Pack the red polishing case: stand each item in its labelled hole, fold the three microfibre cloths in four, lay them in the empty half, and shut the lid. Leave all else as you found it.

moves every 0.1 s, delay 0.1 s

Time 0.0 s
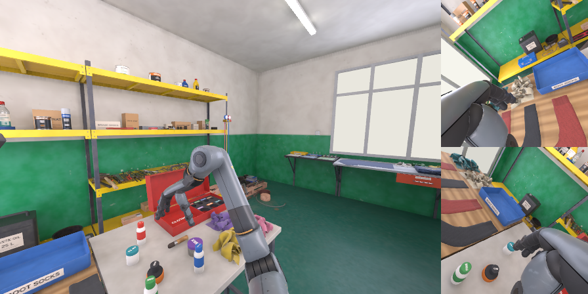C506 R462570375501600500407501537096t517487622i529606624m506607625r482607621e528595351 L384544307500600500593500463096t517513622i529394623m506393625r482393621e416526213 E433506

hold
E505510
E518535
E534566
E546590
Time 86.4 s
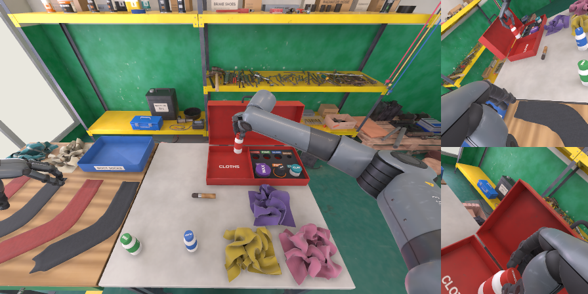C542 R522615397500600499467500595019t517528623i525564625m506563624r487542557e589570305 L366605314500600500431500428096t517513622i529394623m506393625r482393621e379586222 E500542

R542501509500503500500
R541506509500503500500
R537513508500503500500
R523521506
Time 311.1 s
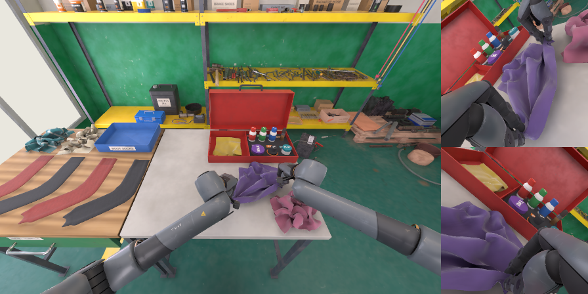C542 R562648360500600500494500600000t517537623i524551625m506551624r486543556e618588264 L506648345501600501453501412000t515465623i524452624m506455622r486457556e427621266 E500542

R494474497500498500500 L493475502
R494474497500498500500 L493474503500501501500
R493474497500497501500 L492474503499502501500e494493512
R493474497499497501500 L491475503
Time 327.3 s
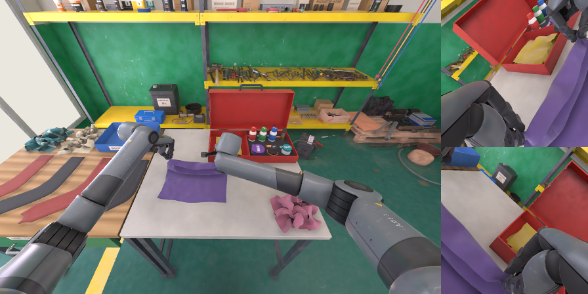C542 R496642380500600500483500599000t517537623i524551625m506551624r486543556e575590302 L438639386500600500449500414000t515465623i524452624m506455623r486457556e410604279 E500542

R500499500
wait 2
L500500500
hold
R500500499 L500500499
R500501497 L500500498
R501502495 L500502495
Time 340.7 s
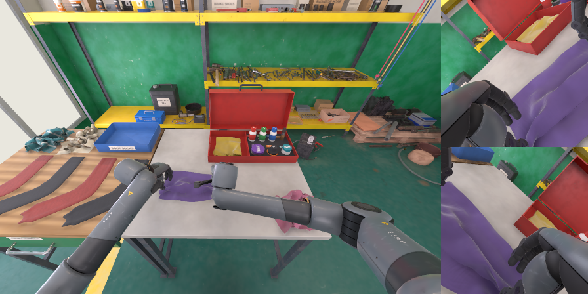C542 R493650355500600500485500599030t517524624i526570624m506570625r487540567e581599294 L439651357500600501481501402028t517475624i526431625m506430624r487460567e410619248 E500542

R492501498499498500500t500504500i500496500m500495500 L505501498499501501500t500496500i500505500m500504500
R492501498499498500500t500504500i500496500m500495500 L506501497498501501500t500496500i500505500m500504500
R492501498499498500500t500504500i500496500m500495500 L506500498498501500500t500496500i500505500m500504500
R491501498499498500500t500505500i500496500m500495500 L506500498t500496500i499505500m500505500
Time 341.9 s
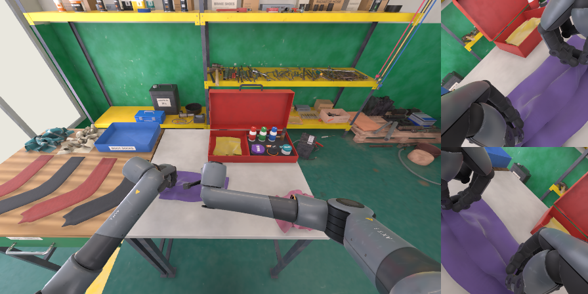C542 R483652352501600495477505597000t517542622i524556624m506554623r487540566e573600296 L446651355499600495477495403001t517461623i524444624m506444624r487460567e411620251 E500542

Rt501509497
Rt501502500i500498500m500499500r500500497
Rt500496502i500502501m500503502r500500497
Rt500493502i500502501m500505502r500500504
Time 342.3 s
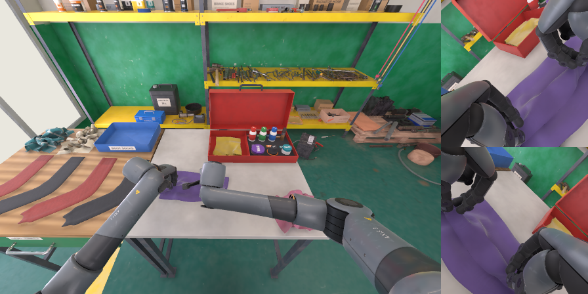C542 R483652352501600495477505597000t517543621i524555624m506552623r487540562e573600296 L446651355499600495477495403003t517462624i524443625m506443624r487460567e411620251 E500542

hold
R500502500 L500502500
R500504500 L500504500
R500507500 L500507500
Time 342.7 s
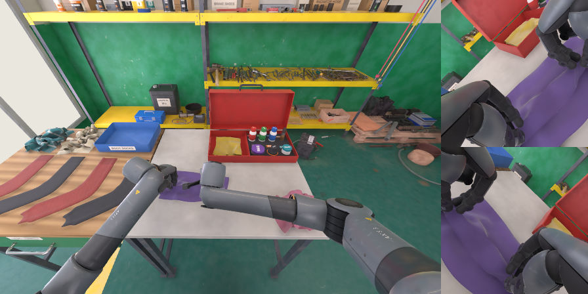C542 R483652352501600495477505597003t517537623i524557624m506557624r487540566e573600296 L446652355499600495477495403003t517462624i524443625m506443624r487460567e411620250 E500542

R500509500 L500509500
R500510500 L500510500
R500510500 L500510500
R500509500 L500509500
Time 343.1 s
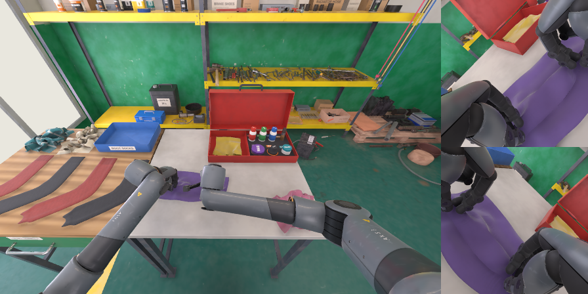C542 R483657352501600495477506597003t517537623i524557624m506557624r487540566e572602295 L446656355499600495477495403003t517462624i524443625m506443624r487460567e412620250 E500542

R500507499 L500507500
R500506499 L500505500
R501506500 L500503500
Rm500501501e501498502
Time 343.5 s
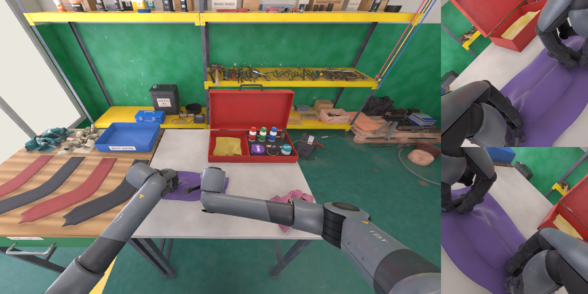C542 R483658352501600495477505597002t517537623i524557624m506555623r487540566e572602295 L446659355499600495477495403003t517462624i524443625m506443624r487460567e412621249 E500542

Rm500502502
hold
Rm500503502
Rm500504502
R500503499 L500500499
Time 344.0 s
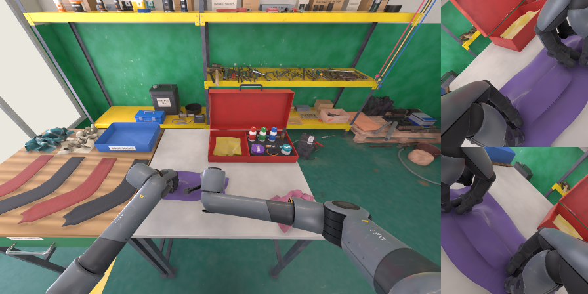C542 R483658352501600495477505597002t517537623i524557624m506555624r487540566e572601296 L446658355499600495477495403003t517462624i524443625m506443624r487460567e412621249 E500542

R500503497 L500500498
R500503495m500505502 L500501496
R501502493 L499501494
R501501491500499500500 L499500493
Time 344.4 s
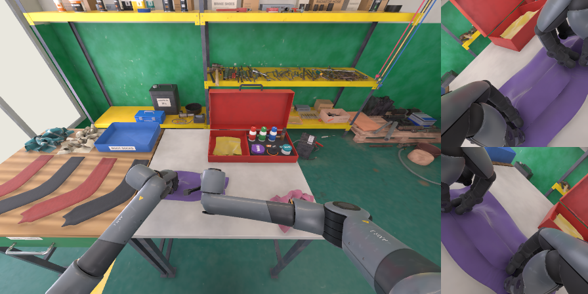C542 R483658350501600495477505597004t517537623i524557624m506559625r487540566e573602295 L446659353499600495477495403003t517462624i524443625m506443624r487460567e412621247 E500542

R501502491m500501501 L500500492
R501502494 L500501494
R501502496m500499500 L500501497
Rm500498500 L500500499
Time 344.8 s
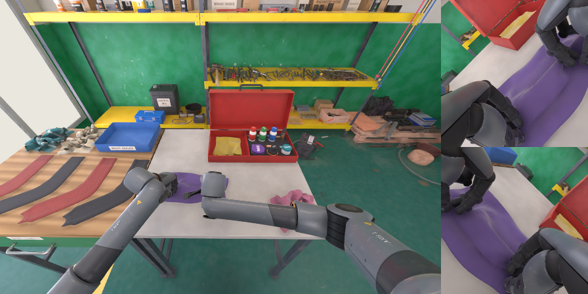C542 R483658348501600496476504597004t517537623i524557624m506559626r487540566e574602294 L446659350499600495477495403003t517462624i524443625m506443624r487460567e411621245 E500542

hold
R500502499m500498499
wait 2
Rm500499500
hold
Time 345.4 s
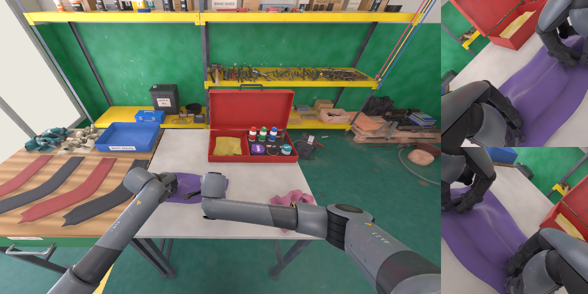C542 R483659348501600495476505597003t517537623i524557624m506556624r487540566e574602294 L446659350499600495477495403003t517462624i524443625m506443624r487460567e411621245 E500542

R500500499t500495500i500505500m500505500 Lt500504500i500496499m500496501
R500498499t500489500i501511500m500513500 L500498500t500510500i501489499m500489501
R500494500t500488501i501512501m500517500 L500494500t500513500i501487500m500484500
R500489501m500514500 L500490500m500486500
R500484500499501500500i500504500m500504500 L500486500m500495500
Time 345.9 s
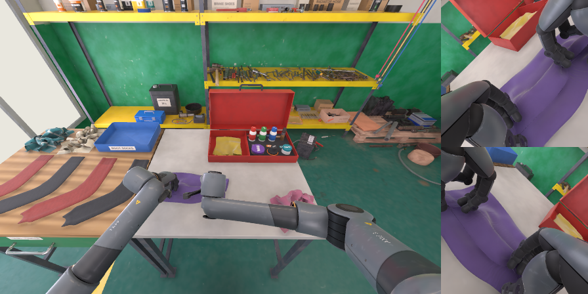C542 R483655347501600495476505597030t517525624i526569625m506574624r487540566e575602294 L446655350499600495477495403030t517475624i526431624m506427625r487460567e411621245 E500542

R501480500t500498500m500498501 L499483500m500501500
R502480500500499500500 L498482499500502500500
R507485500500496500500m500498500 L495486498500504500500
R511490500500494500500 L493491498500506500500m500501500
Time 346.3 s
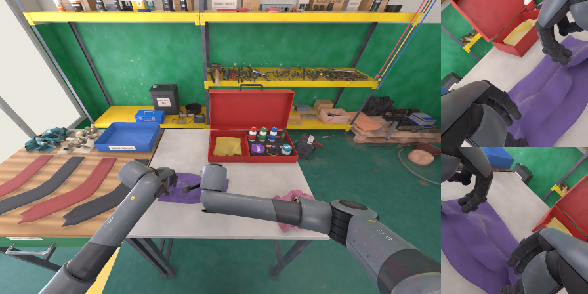C542 R485648348501600495473506596030t517524624i526570625m506570625r487540566e577600295 L444649350499600495473495404030t517476624i526430625m506429625r487460567e409619246 E500542

R512494499501493500500e517491499 L492495498500507500500
R513497499501492500500 L491497498500507500500
R513498499500492500500 L491498497500507500500
R513498499500493501500 L491497497501506499500
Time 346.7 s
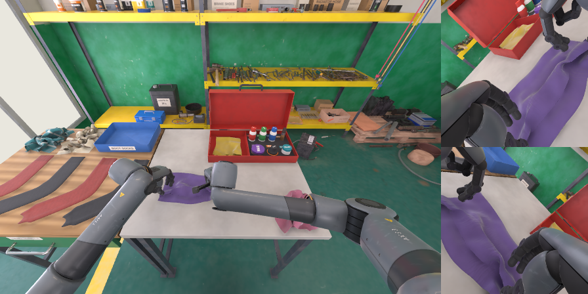C542 R490647347502600496463505593030t517524624i526570625m506570625r487540566e584596294 L441648349498600496464495407030t517476624i526430625m506430625r487460567e405617245 E500542

R513498499501493501500 L491497498501506499500
R513498499500493500500 L491497498500507500500
R513499499500493500500 L491498498500507500500
R513498499501492501500 L491498498500507500500
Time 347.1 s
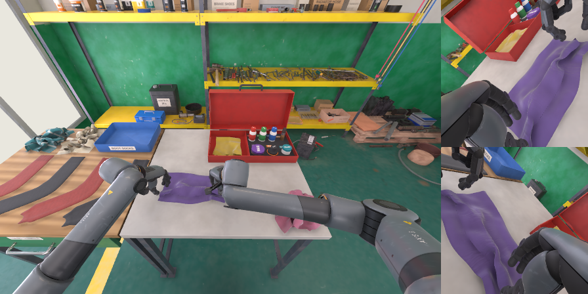C542 R496646347501600497453504588030t517524624i526570625m506570625r487540566e591594292 L437646348499600497454497411030t517476624i526430625m506430625r487460567e401615244 E500542

R513498499501493500500 L491498497501507500500
R513497499500493500500 L492497497501506499500
R513498499500493500500 L492497497500506499500
R513498499501493501500 L491498498500507500500
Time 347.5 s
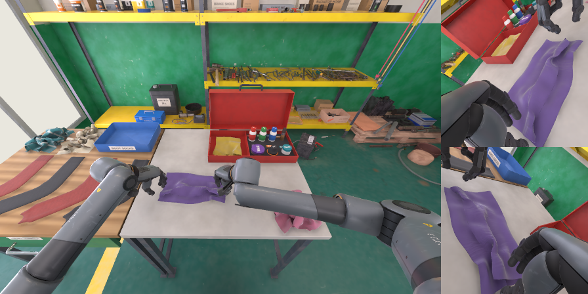C542 R502645347501600498444502582030t517524624i526570625m506570625r487540566e598590290 L433645346499600498446498416030t517476624i526430625m506430625r487460567e398612243 E500542

R513499499500492501500 L491498498500507500500
R513499499500492500500 L491497498501506499500
R513498499501493500500 L491497498501506499500
R513498499500493500500 L491497498500507500500
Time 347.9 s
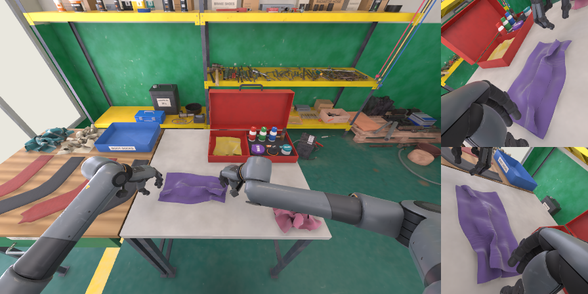C542 R507644347501600499434501575030t517524624i526570625m506570625r487540566e604586287 L429644346500600499437499422030t517476624i526430625m506430625r487460567e395610242 E500542

R512498499500494500500 L493498498500506500500
R509498500500495501500 L494498499500504500500
R506499500500496501500 L496499499500503500500
R504499500500498500500 L497499499500502500500
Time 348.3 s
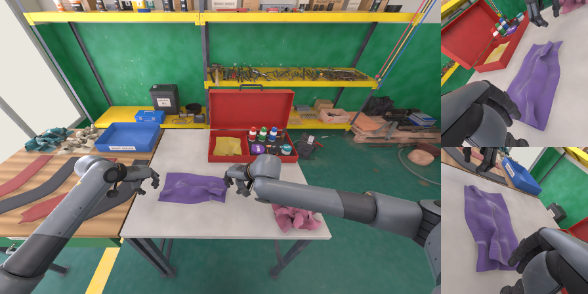C542 R512644347500600499428500570030t517524624i526570625m506570625r487540566e607582285 L426643345500600500432500427030t517476624i526430625m506430625r487460567e394608242 E500542

L499500499500501500500
hold
L500500500
hold
Rt500496500i500504500m500503500 Lt500504500i500496500m500496500
R499500501500501500500t500494500i501506500m500506500 L501500501500499500500t500506500i501494500m500494500
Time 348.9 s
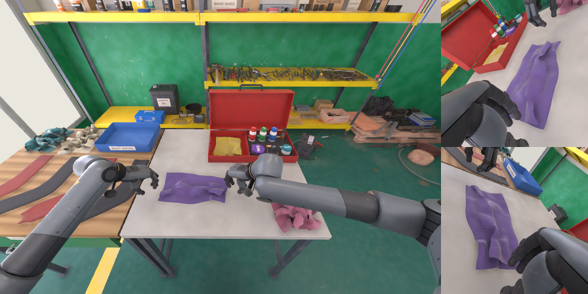C542 R512644346500600499428501569031t517523624i526571625m506571625r487540566e607582285 L426643345500600500431500428031t517477624i526429625m506429625r487460567e393608242 E500542

R498501502500503500500 L501500503500498500500
R497501504500505500500 L503501506500496500500
R496501506501506500500 L504502508501495500500
R495502507501508500500e493506504 L504502510501494500500
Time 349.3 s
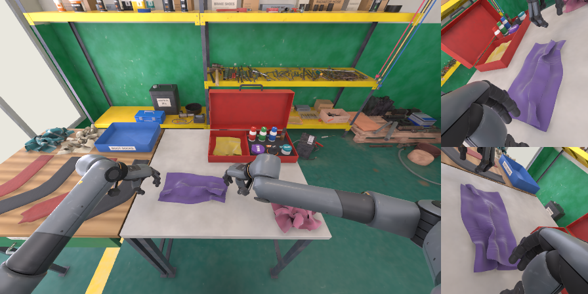C542 R511644348500600500433500574041t517518624i526576625m506576625r487540566e606584286 L427644347500600500435500424041t517482624i526424625m506424625r487460567e395609244 E500542

R495503507500509500500 L505502511500493499500
R495502507500509500500 L505503511500493499500
R494502507500510500500 L505503511501492500500
R494502508501510500500 L505503511501492500500
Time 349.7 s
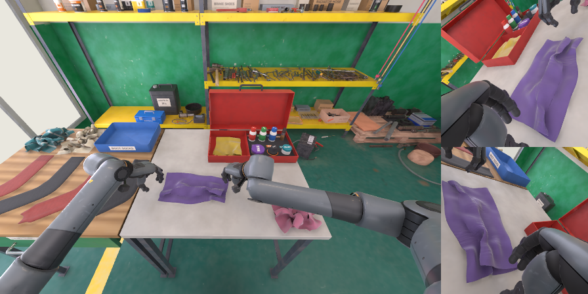C542 R508645351500600499444501583041t517518624i526576625m506576625r487540566e602588288 L429645352500600500444500417041t517482624i526424625m506424625r487460567e397611247 E500542

R494502508501509500500 L505502511501493500500
R495502507500509500500 L505502511501493500500
R495502507500509500500 L505503511500493500500
R495502508501509500500 L505502511500493500500
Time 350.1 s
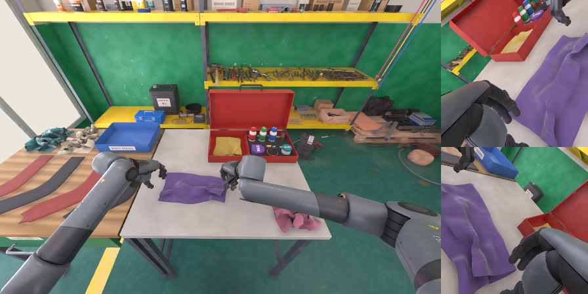C542 R505646355500600500458500591041t517518624i526576625m506576625r487540566e597592290 L431647358501600501455501411041t517482624i526424625m506424625r487460567e401613250 E500542

R494502507501509500500 L505501511501492500500
R494503507500510500500 L504503510501492500500
R494502507500510500500 L505503511501493500500
R494502508501509500500 L505502512500493500500
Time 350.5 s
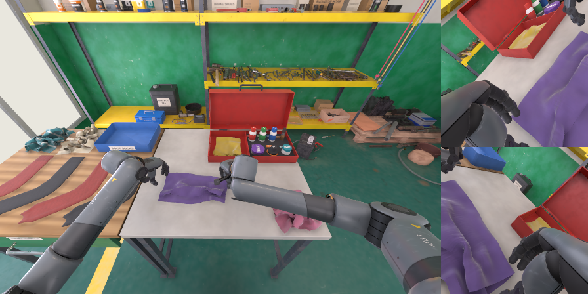C542 R503647358500600500471500596041t517518624i526576625m506576625r487540566e591595291 L433648362501600501464502407041t517482624i526424625m506424625r487460567e404615254 E500542

R494502508501509500500 L505502511500493500500
R494502507501509500500 L505502511501493500500
R495502507500509500500 L505503511501493500500
R495502507500509500500 L505502511501493500500
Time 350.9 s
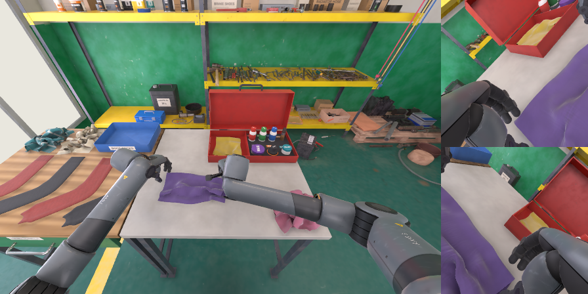C542 R500648362500600501486499599041t517518624i526576625m506576625r487540566e585598293 L435649368501600502476502403041t517482624i526424625m506424625r487460567e408616258 E500542

R494502508501509500500 L505502511501492500500
R494502508501510500500 L505503510500492500500
R495503507500510500500e486501506 L505503511500493500500
R494504507500509500500 L504505511501493500500
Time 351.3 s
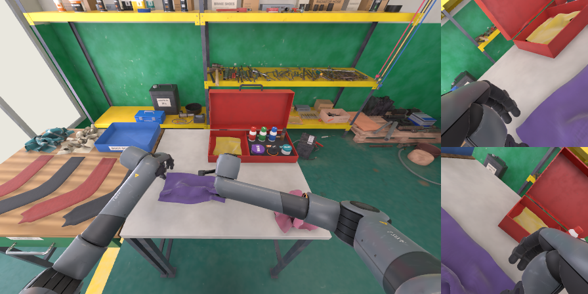C542 R498649365500600501501499600041t517518624i526576625m506576625r487540566e578599295 L437650373501600502487502401042t517482624i526424625m506424625r487460567e413617261 E500542

R495508507501508500500 L504508509501494500500
R497513504501505500500 L503511506500496500500
R499517502500502500500 L502513503
R499513500 L501510501
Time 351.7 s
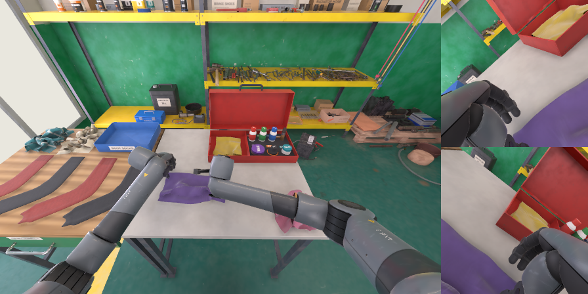C542 R496655367500600501507499600041t517518624i526576625m506576625r487540566e573601295 L439655375501600502492502400042t517482624i526424625m506424625r487460567e416618263 E500542

R500508500 L500506499
hold
hold
hold
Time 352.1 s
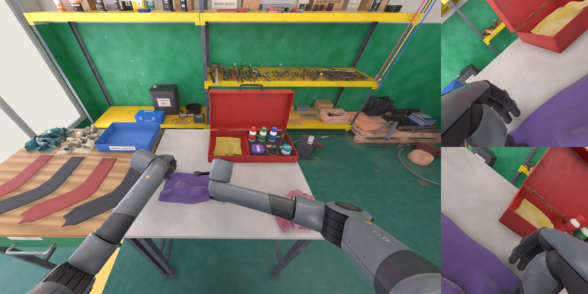C542 R496657367500600501507499600041t517518624i526576625m506576625r487540566e573602295 L439656375500600502492502400042t517482624i526424625m506424625r487460567e416618263 E500542

hold
R500501499 L500501500
L501502499
R500503499 L502503498
R499504498 L503504498
R499505498 L504505498
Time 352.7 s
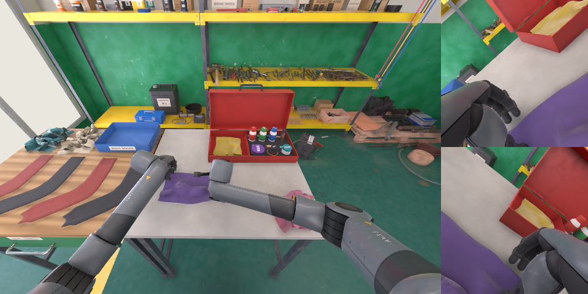C542 R496658367500600501507499600041t517518624i526576625m506576625r487540566e573602294 L439657375501600502492502400042t517482624i526424625m506424625r487460567e417619262 E500542

R499505498 L504505498
R499504499
L501502499
hold
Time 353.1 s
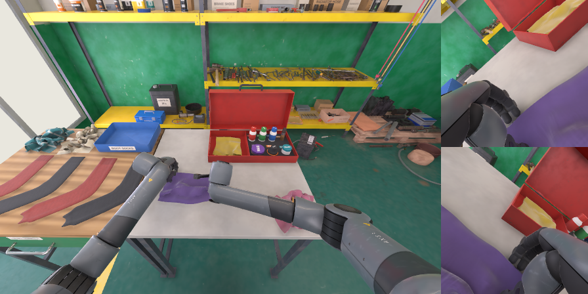C542 R496659366500600501507499600041t516519624i526576625m506576625r487540566e572603294 L440659374500600502492502400042t517482624i526424625m506424625r487460567e417619262 E500542

Rt500498500
Lt500501500
Rt501498500
Rt501498500
hold
Rt501498500
L500501500t500502500
L500502500
Rt501498501
hold
Rt501497501
hold
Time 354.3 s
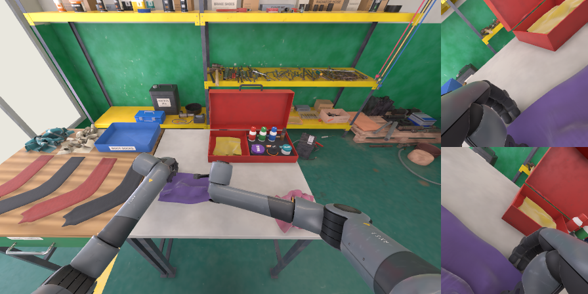C542 R496659367500600501507499600042t517518624i526576625m506576625r487540566e572603294 L440659374500600502492502400042t517482623i526424625m506424625r487460567e417619262 E500542

Rt501502500i500498500m500497500 Lt500499501i500502500m500503500
Rt500505500i500495500m500495500 Lt500496500i500505500m500505500
Rm500495500 Lt500496500m500505500
R500503500t500505500i500495500m500495500 Lt500495500i500505500m500505500
Rt501505500i500496500m500495500 Li500504500m500505500
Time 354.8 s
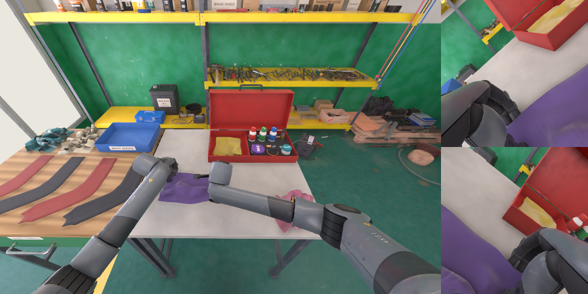C542 R495659366500600501507499600033t516521624i526570625m506570625r487540566e572603295 L440659374500600502492502400033t516479624i526430625m506430625r487460567e417619262 E500542

Rt501506500i500495500m500495500 Lt500495500i500505500m500505500
Rt501506500i500495500m500495500 Lt500495500i500505500m500505500
Rt501507500i500495500m500495500 Lt500494500i500505500m500506500
Rt501507499i500495500m500495500 Lt501494500i500505500m500506500
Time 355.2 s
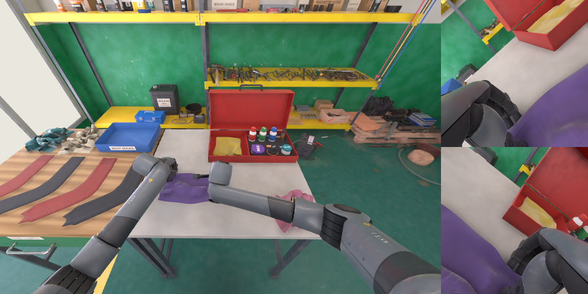C542 R495659366500600501507499600024t516524624i525565625m506564625r487540566e572603295 L440659374500600502492502400024t516476624i525435625m506436625r487460567e417619262 E500542

Rt501507499i500495500m500495500 Lt501494500i500505500m500506500
Rt500507500i500495500m500494500 Lt501493499i500505500m500506499
Ri499495500m500494500 Lt500492499i500505500m500507499
Rt500506500i499494500m500494500 L500502501i500505500m500506500
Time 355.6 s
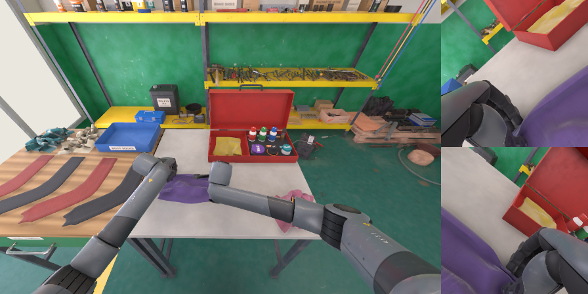C542 R495659366500600501507499600012t517530624i525560625m506559625r487540566e572603295 L440659374500600502492502400012t517470624i525441625m506443625r487460567e417619262 E500542

Rt500507499i499494499m500493499 Lt500495500i500505500m500505500
Rt500507499i499493499m500493499 Lt500495500i499506500m500506500
Ri499494500m500493499 Lt500494500i499506500m500506499
Rt500501500i499494500m500494499 L500502501t501493499i499507499m500506499
